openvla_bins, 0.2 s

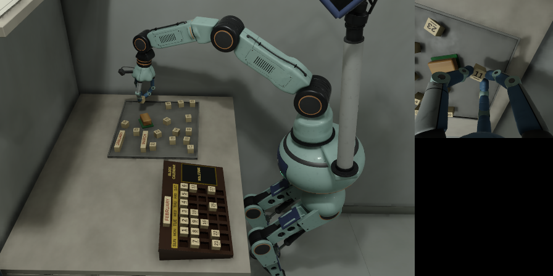R -278 -185 1684, -14 76 63, 25 -59 77, 18, tips 0 -30 148, 9 6 147, -9 6 147. Base. Camera 960, 2 -80 -60

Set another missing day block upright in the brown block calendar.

144 149 93 127 124 125 6 128 128 128 128 128 128 128 128 128 128 128 128
